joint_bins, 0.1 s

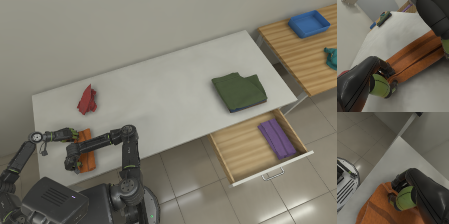R joints 69 12 -88 105 70 -69 0, 322 88 818, -1 -21 -98, -4 98 -21, 8, tips 16 40 121, 21 62 124, 4 63 124, -13 62 122, -27 62 109. L joints 60 38 -69 80 109 -59 -62, 502 93 819, 1 -20 -98, -4 98 -20, 5, tips 17 -43 120, 21 -63 125, 4 -63 124, -13 -61 122, -28 -63 109. Torso joints 377. Base. Camera -85 -364 2066, 41 -13 -90, -33 -94 -2

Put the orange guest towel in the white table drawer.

130 126 127 127 127 124 130 0 130 134 123 127 124 126 128 126 127 128 128 128 128 128 128 126 127 130 126 132 127 124 0 129 123 124 128 132 127 128 131 128 128 128 128 128 129 128 128 128 128 128
